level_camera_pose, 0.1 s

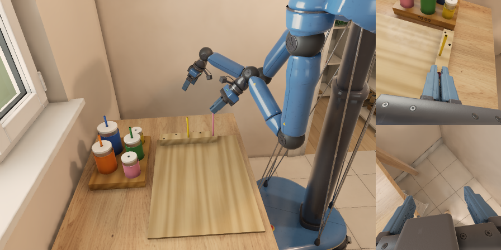R -31 703 1488, -45 87 18, 47 6 88, 94. L 84 646 1097, -73 68 -9, -12 0 99, 7. Base. Camera 1587, -3 55 83, 100 5 0
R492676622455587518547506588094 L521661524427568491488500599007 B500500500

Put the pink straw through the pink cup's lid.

L517654522428568489484500599000
